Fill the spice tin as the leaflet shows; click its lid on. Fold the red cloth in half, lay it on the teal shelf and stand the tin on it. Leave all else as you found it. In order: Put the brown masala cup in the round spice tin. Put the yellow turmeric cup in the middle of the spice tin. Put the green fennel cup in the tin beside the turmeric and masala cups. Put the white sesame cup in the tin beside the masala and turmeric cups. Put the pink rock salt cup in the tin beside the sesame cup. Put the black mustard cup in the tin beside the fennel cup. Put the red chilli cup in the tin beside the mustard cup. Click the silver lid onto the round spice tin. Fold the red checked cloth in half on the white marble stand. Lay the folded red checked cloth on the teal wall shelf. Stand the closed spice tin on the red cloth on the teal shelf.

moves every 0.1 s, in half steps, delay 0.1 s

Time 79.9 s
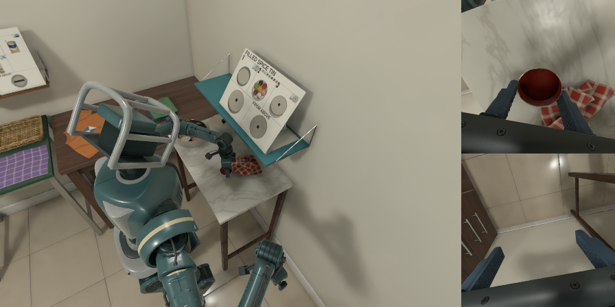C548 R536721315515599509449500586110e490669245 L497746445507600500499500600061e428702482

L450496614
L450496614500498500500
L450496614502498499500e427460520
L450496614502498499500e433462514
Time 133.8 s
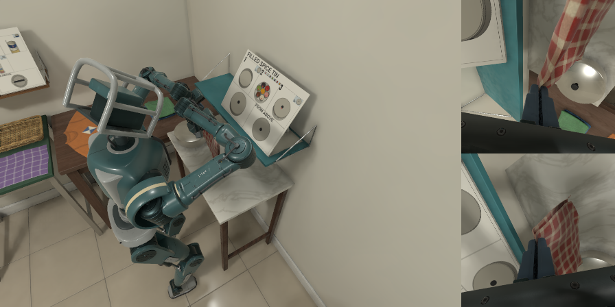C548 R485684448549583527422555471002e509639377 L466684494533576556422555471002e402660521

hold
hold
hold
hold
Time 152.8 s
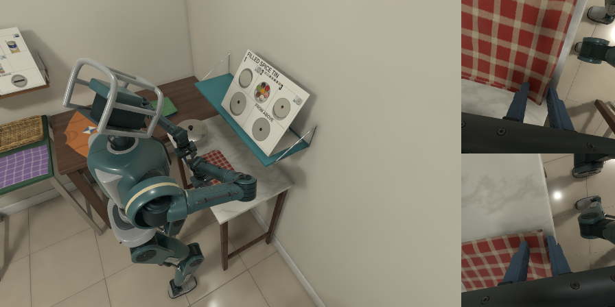C548 R472767429512599507414514450028e514685376 L445766474512599507415514450028e380699516

hold
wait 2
R500502500 L500502500
hold
R500502500 L500502500
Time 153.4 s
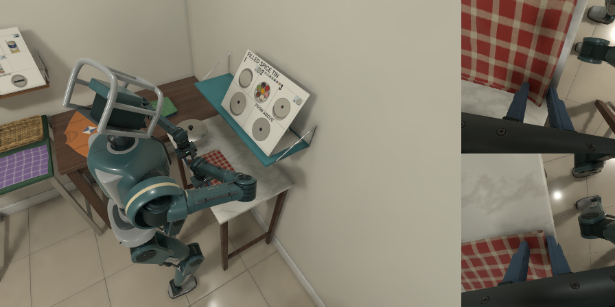C548 R472768430512599507414514450028e514686376 L445766474512599507415514450028e380699516

R500502500 L501502502
hold
R500502500 L500502500
hold
hold
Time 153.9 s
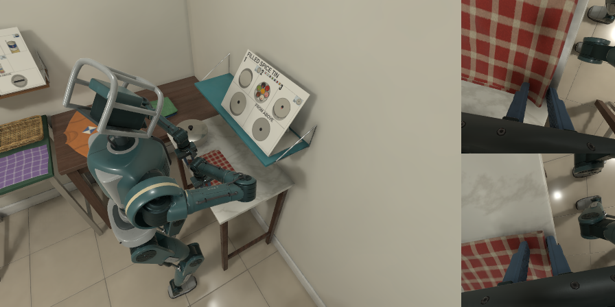C548 R472768430512599507414514450028e514686376 L446767474512599507415514450028e380699516

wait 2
R500502500 L500502500
R500504500 L500504500
R500504500 L500504500
R500504500 L500504500
L500504500
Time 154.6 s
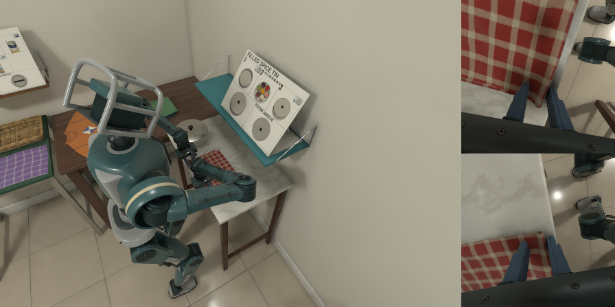C548 R472769430512599507414514450028e514687376 L446767474512599507415514450028e380700516

L500504500
R502504499 L500504500
hold
hold
R502502499
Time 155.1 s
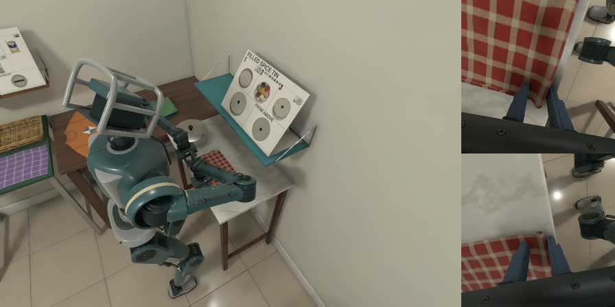C548 R472769430512599507414514450028e514687376 L446768474512599507415514450028e380700516

R500500500500500500492 L500500500500500500492
R497500499 L497500499
R495500497502498499487 L495500497499500498486
R492500494 L492498494
R492498494500500500494 L490498495500500500494
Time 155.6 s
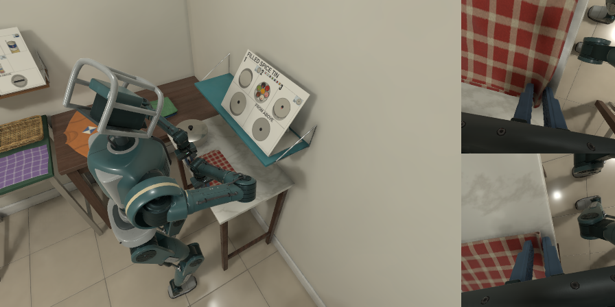C548 R471769429512599508415514450012e514687376 L445768474512599507415514450013e379700516

R492498494500502500494 L492500494501500502494
R492500496500500500495 L492500496
R495502497 L495500497500500500495
hold
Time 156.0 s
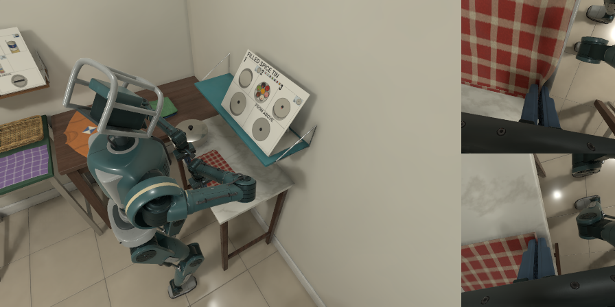C548 R469768428512599508415514450002e514687376 L443768473512599507415514450004e379700516

hold
hold
R502486499499500498500 L502488499502500499500
R503472501499502498500 L505474503501502497500
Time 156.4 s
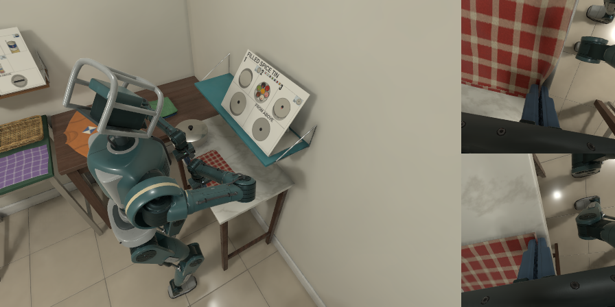C548 R469768428512599508415514450002e514687376 L443767473512599507415514450003e378700516

R508456506501502496500 L510456505503502497500
R511442509503502495500 L513442508505502496500
R515428512503504495500 L520430515505502496500
R518422515503504495500 L523422520505502496500
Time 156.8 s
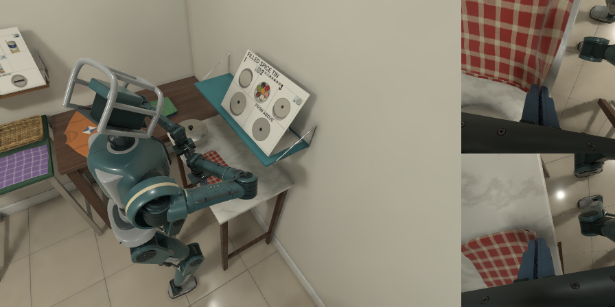C548 R471757429515598509414517451002e515682376 L445757474515598510414518452003e379697517

R521418518504504494500e504444501 L529418522504504494500
R522416520504504494500 L531416523506504494500e518470511
R522414522504504492500 L531416523506504494500e522466509
R523412524506504492500 L529414524506504494500
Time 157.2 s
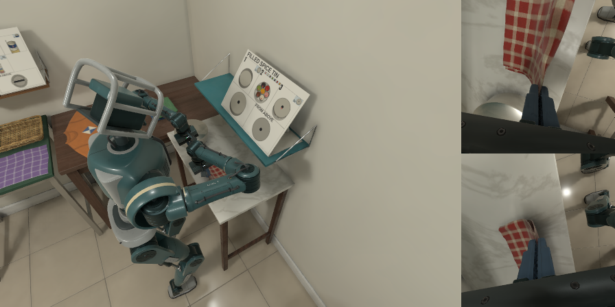C548 R475739433519597511414522455002e516670375 L451738479519597513414523455003e382691519

R521408525508504491500 L530410528508504493500
R521406525507506489500 L531406530509504490500
R522402527508506487500 L529404530511504488500
R520400527510504486500 L527402531513504487500
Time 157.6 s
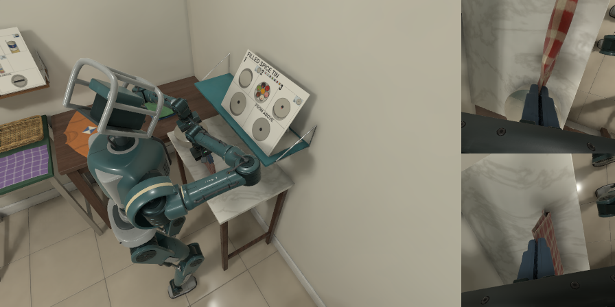C548 R480718439527595515414531459002e515659375 L458718485525595519414531459003e386684521

R517400526512504485500 L527402529515504487500
R515400527511506484500 L526402527514504485500e520462502
R515404525511506484500 L523404526514504485500e514462504
R511414520511504484500e478446499 L518412523514502485500
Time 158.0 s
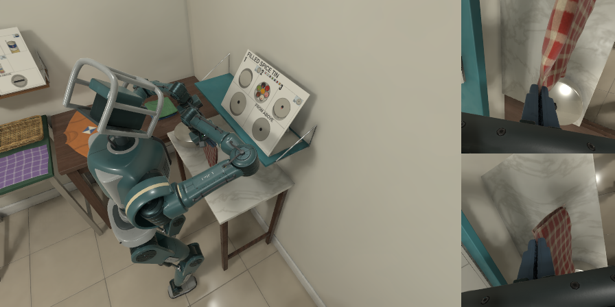C548 R483696444538590522417544466002e512646376 L463697491536589527417544465003e390677522

R507436515510502486500 L514436516511502488500
R505458509506502492500 L510460511508502491500e500478500
R504482505503500497500 L504482507
hold
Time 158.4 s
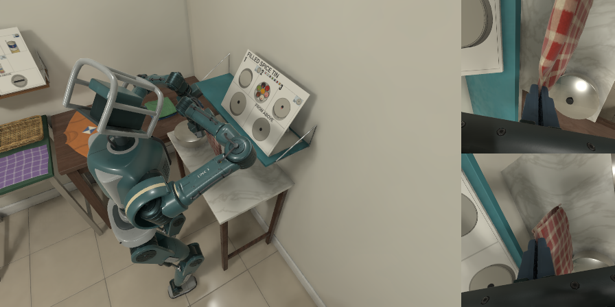C548 R485684447545585526420552470002e509638376 L466684495543584533420552470003e391671522

R500502500
hold
hold
hold
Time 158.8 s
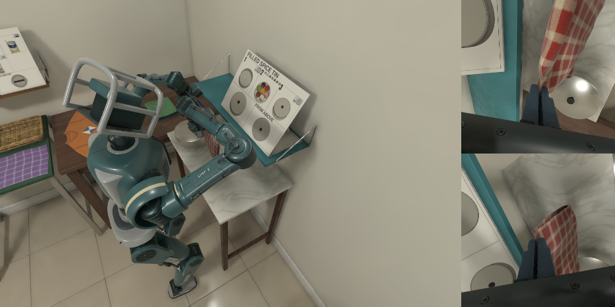C548 R485684447546585526420552470002e509637375 L466684495543584533420552470003e391670522

hold
hold
hold
hold
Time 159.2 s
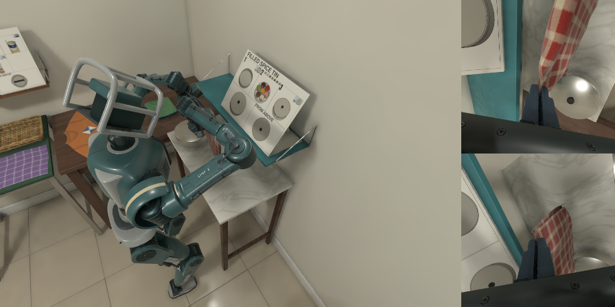C548 R485684447545585526420552470002e509637375 L466684495543584533420552470003e391671522

hold
hold
hold
hold
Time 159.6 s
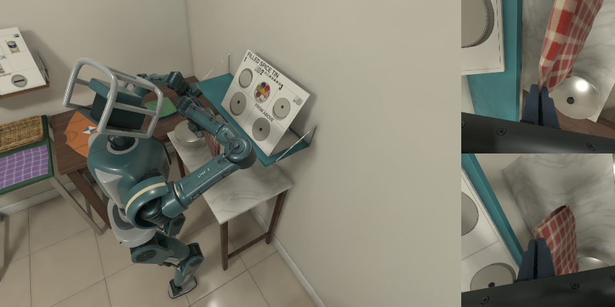C548 R485684447545585526420552470002e509637376 L466684495543584533420552470003e391671522

hold
hold
hold
hold
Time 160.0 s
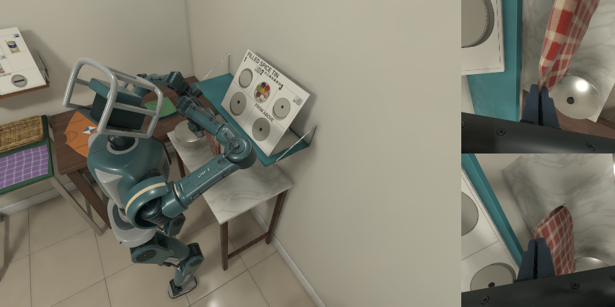C548 R485684447545585526420552470002e509637376 L466684495543584533420552470003e391671522

hold
hold
hold
hold
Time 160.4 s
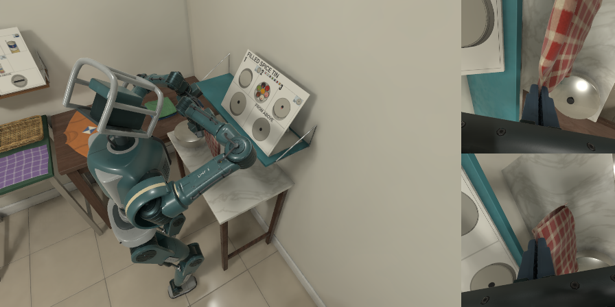C548 R485684447545585526420552470002e509637375 L466684495543584533420552470003e391671522

hold
hold
hold
B500502501
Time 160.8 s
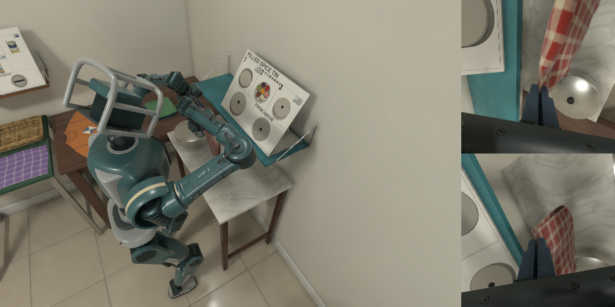C548 R485684447545585526420552470002e509637375 L466684495543584533420552470003e391671522

B500506503
B501512507
B502519510
B502525513
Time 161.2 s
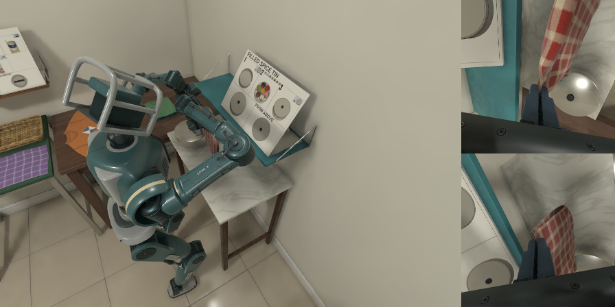C548 R483684451545585527421552469002e508637379 L463684498542584534421552469003e389671524

B502529515
B502532517
B502534518
B502534518
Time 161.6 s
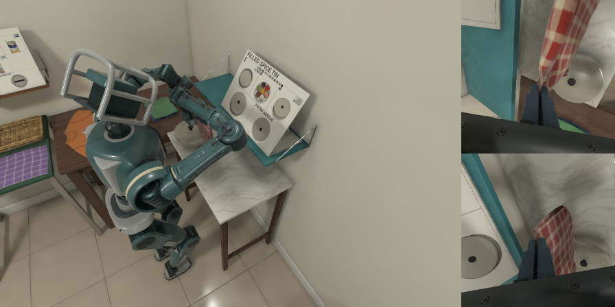C548 R474684467544585529422552465002e503637394 L451684513541584535422552465003e377671535

B502533518
B502530516
B502527515
B502523512
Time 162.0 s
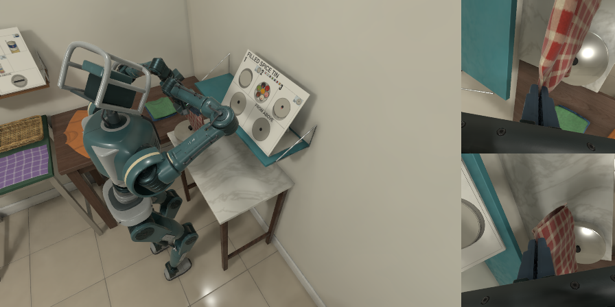C548 R463684483542585531424552461002e496637412 L438684528539584537424552461003e363671546

B501517509
B501511506
hold
hold
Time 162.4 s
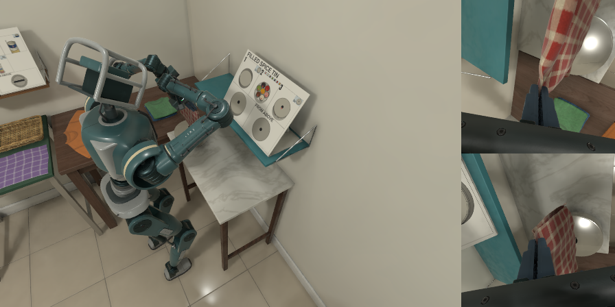C548 R458684490542585532425552459002e491637422 L432684535538584538425552459003e355671552

hold
hold
hold
hold
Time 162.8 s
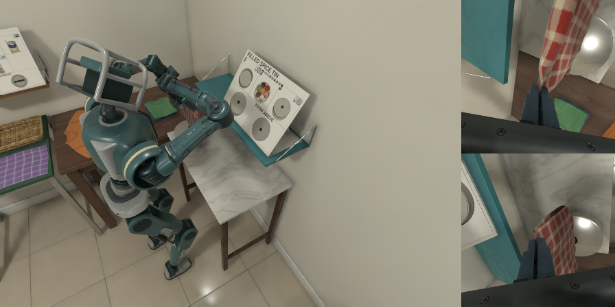C548 R458684490541585532425552459002e492637422 L432684534538584538425552459003e355671552

hold
hold
hold
hold
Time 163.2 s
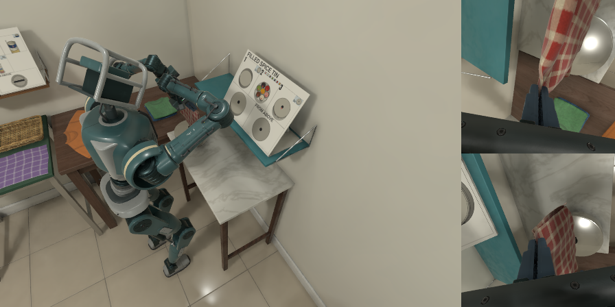C548 R458684490541585532425552459002e492637422 L432684534538584538425552459003e355671552

hold
hold
hold
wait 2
Re496486495
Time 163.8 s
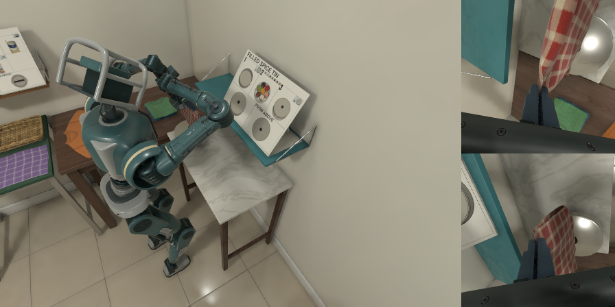C548 R458684490541585532425552459002e492637422 L432684534538584538425552459003e355671552

Re490470489
Re487464487
R501492502e487470492 L501492502501500497500
R499482504501500496500e487478498 L500482506501500496500
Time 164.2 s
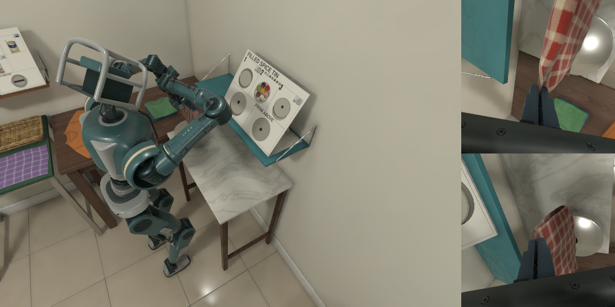C548 R458684490541585532425552459002e490632421 L432684534538584538425552459003e355671552

R500460513503500491500e480476503 L500460513501500491500
R501434521504502486500e470466506 L499436522504502486500
R503414527504502482500e462460506 L499416528505502484500
R502402531506502479500e454456509 L500402532506502479500
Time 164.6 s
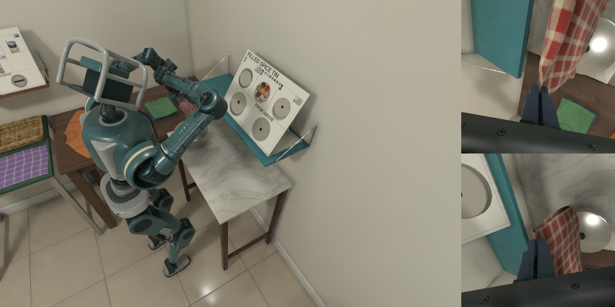C548 R458673493548581534429558461002e485626421 L432673538545580539429559461003e353668551

R507394534508502478500e452456508 L506396536507500477500
R512394536508502478500e453460505 L513398540509500476500
R527408537508500478500e463472502 L528412539509502478500
R542422538508500480500e477482499 L542426538509502482500
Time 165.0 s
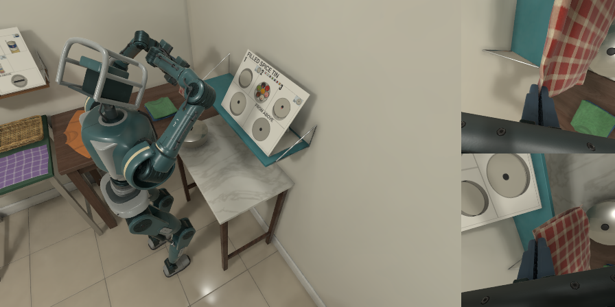C548 R460650501560571536438570465002e475617422 L434652545557570543439571465003e352663551

R550442536509500484500e487490500 L550446536508500485500
R548458530508500487500 L551460532508498487500
R553468533507500489500 L556470534507498489500
R568470540509500489500 L569474542507500489500
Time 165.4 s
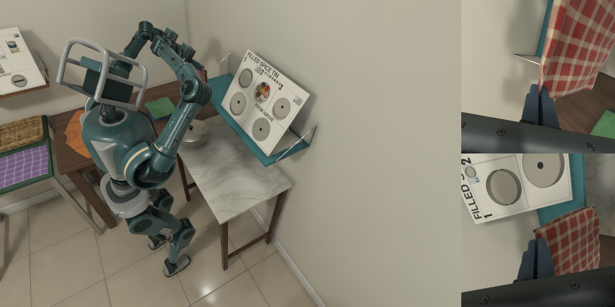C548 R470639508568562540447579469002e472615422 L445640553564561546447579469003e360660551

R579480547508500491500 L580486549507500489500
R582494550506502494500 L582498549506500492500
R580502549507502496500 L579504547504500494500e547500495
R579506547508502497500 L577508548503500495500e546498493
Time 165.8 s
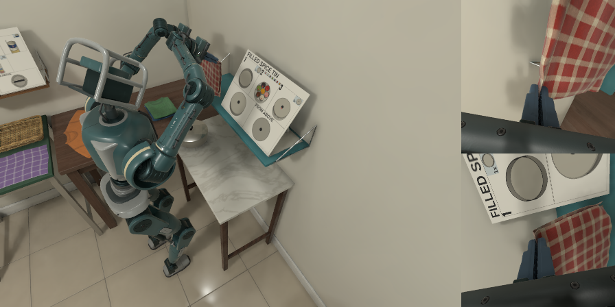C548 R488635518571556542451583473002e474619426 L462638563568556548452583472003e370660551

R579508547506502498500 L579510547503500495500e546498491
R582510550505502496500 L580512549
R582510550508502497500 L580512551503500495500
R582510549508502497500 L580512549503500495500
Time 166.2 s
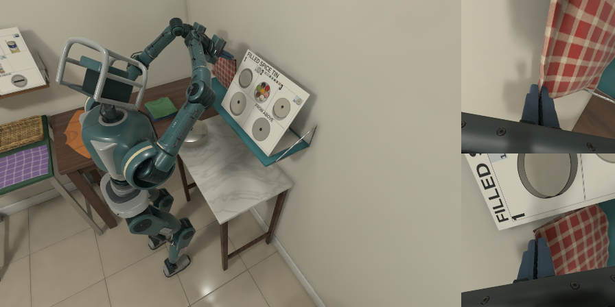C548 R505637528573553542452584477002e475625432 L479639573569553548454584473003e381659549

R575508547 L574512545503498497500
R565506542506500498500 L563508538503498497500
R551496538508500497500 L553506533503500495500
R535490528509500495500 L540504525
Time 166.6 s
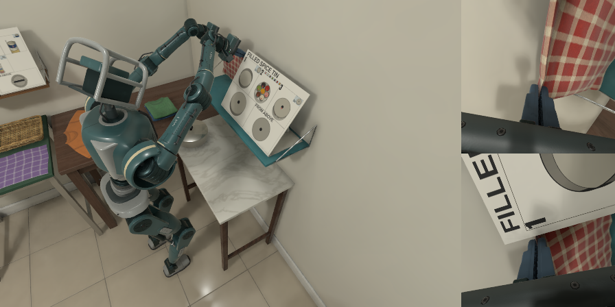C548 R521638537574551544452586481002e470634442 L495641582570551550456586474003e394658544

R522506516503502497500e445534544 L524502515
R514514504e464524531 L511500507
hold
hold
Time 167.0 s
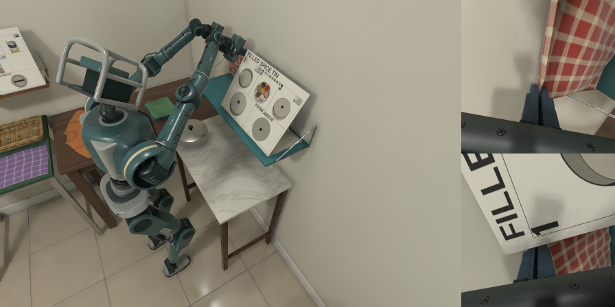C548 R526640540575549544453587483002e460640450 L499642585571550550457587475003e400657541

hold
hold
hold
L500500500
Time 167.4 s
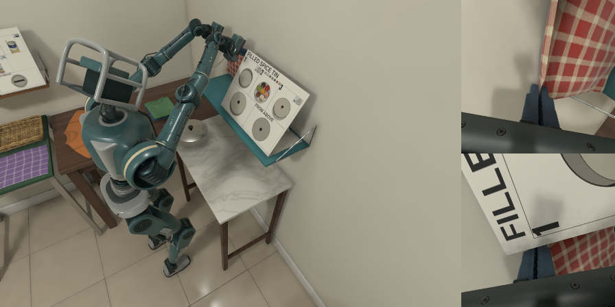C548 R526639540575549544453587483002e460640450 L499641585571550550457587475003e400657541

hold
hold
hold
hold
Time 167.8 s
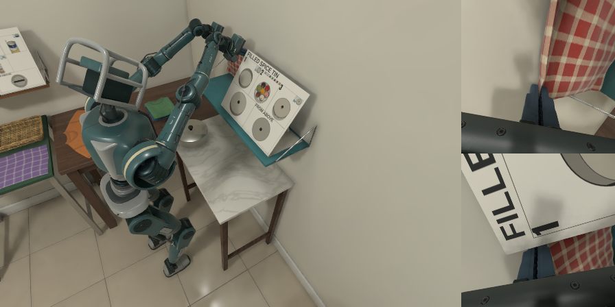C548 R525639540575549544453587483002e460640450 L499641585571550550457587474003e400657541

hold
hold
hold
hold
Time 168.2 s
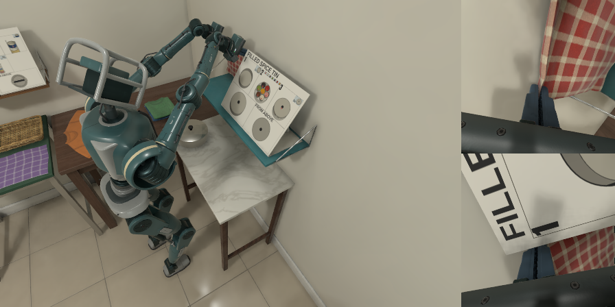C548 R525640540575549544453587483002e460640450 L499641585571550550457587474003e400657541

R500500500
hold
hold
hold
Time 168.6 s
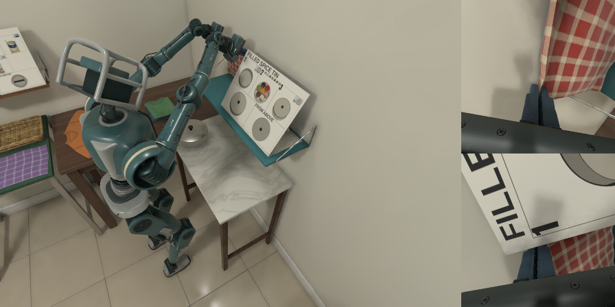C548 R525640540575549544453587483002e461640450 L499641585571550550457587474003e400657541

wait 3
R498510501499500503500 L497512499
R496520499 L495522497
R485526494499500503500e568508469 L485526492e474516517
R474528486499500503500e573510465 L475524483499500503500
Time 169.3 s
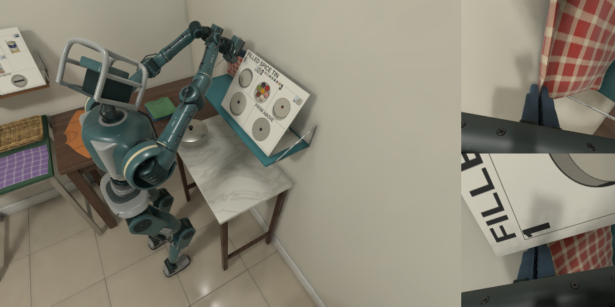C548 R525642540575551544452586482002e464640449 L498645585571550550457587474003e399659542

R463524479497500505500 L465526478497500505500
R455530473497500505500 L456528475497500505500
R450536470496500506500 L453530474497500505500
R447542469496500506500 L457532472497500505500
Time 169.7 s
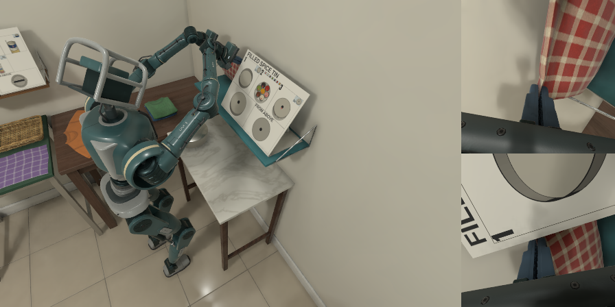C548 R516648535573553543450584481002e477642441 L490651580569553549454585473003e390663546

R448546471496500506500 L458536474497500505500
R451552472496498506500 L456546475497500505500
R453558474495498504500e523514482 L456552475497500503500
R453560474 L455556473497500503500
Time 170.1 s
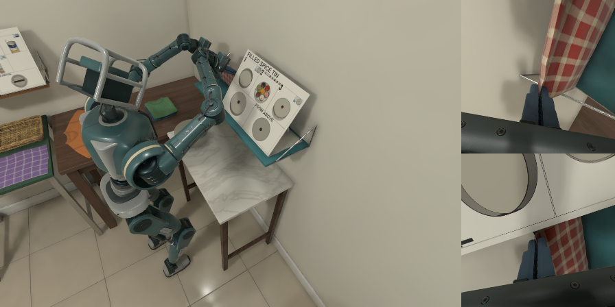C548 R505659529570557542447582478002e485645436 L481660574567556548452583472003e380669550

R455556473496498501500 L457556472497500503500
R458552474496498501500 L458552474e447520505
R461548477 L461548477
R463548479497500499500 L463544477501502502500
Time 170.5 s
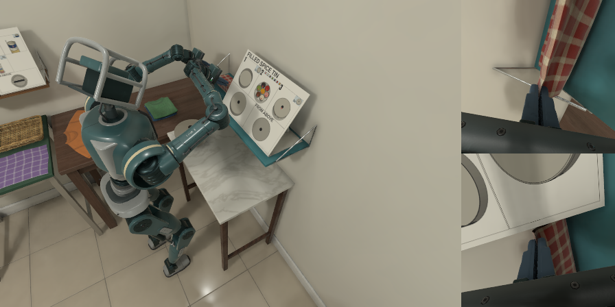C548 R496671523570558542447581476002e489649433 L471671569567557548451582470003e369675551

R465544478497498497500 L465542478
R463542479 L465540478502500499500
R463542479497498499500 L463540477501500497500
R463542479497498497500 L463540477
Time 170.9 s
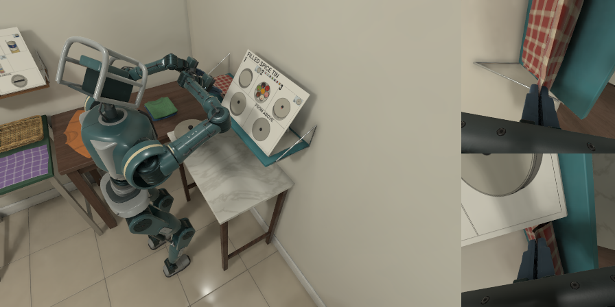C548 R488680518570558542448582474002e490653433 L463681564567557548451582472003e359679551

R466538480 L466536482
R473530484499498498500 L474528486502500499500
R484520491499498498500 L484518489
R494510496 L494510494
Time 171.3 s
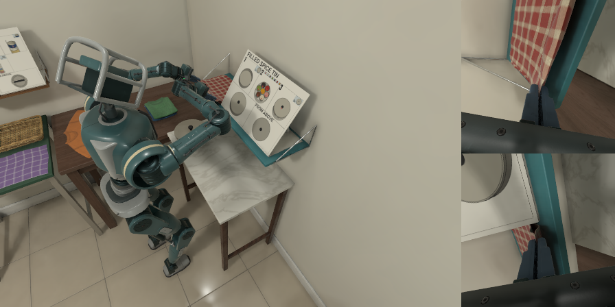C548 R481688515571557542450582472002e490656434 L457688560568556548452583472003e350681550

hold
L500500500
hold
R500498500
hold
R500498500500500500517 L501498502499500498517
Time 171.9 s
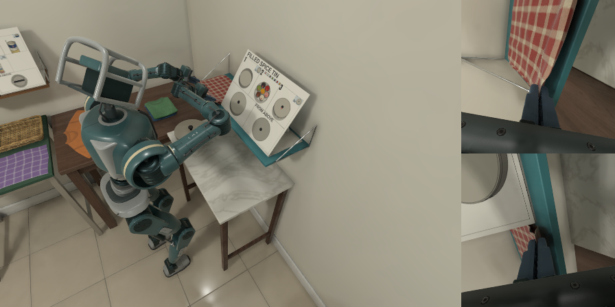C548 R481688514571557542451582472002e490657434 L456689559568556548451583472003e349681550

R500498500
R500496500 L500498500
L500498500
R495498497 L495496497
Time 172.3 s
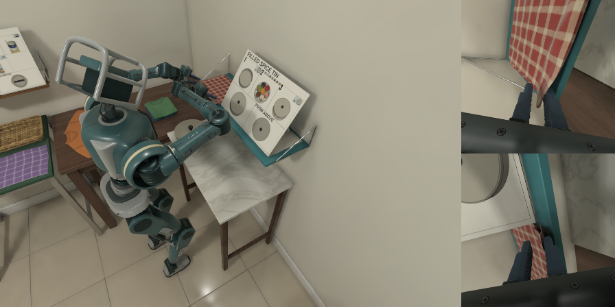C548 R481688514571557542451582472019e490657434 L456688560568555548452583472020e348681550

R487496492 L487496492
R474490486 L473492484
R461486477e487470504 L460486475
R449488467500502500500e480444503 L449486467501502502500e455476492
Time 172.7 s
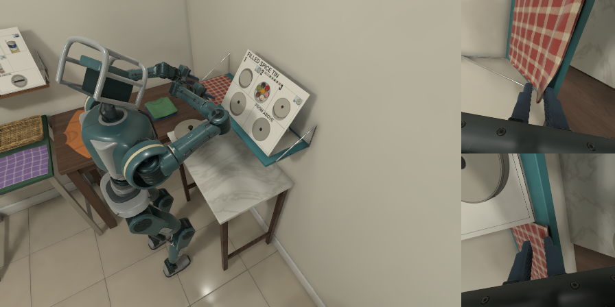C548 R478687513571557542451582472019e490656434 L453687558568555548452583472020e346680549

R439490455501504502500e472428503 L435490457502504506500
R451506441503512509500e479434494 L442512454504512513535
R490536425506526519500e499452477 L468550456507526527500
R523558416511536526500e516466461 L493580460511538539500
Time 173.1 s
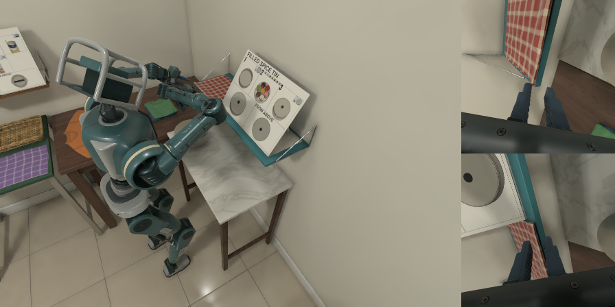C548 R466685503571558541448582476019e485643434 L441686549567557546447581476026e335675547

R539568415512540530500e530486452 L505588465514542542500
R540568417513542532500e544514449 L504586467514542542500
R537566420513542532500 L502586468515542544500
R537568420512540530500 L502586468514540542500
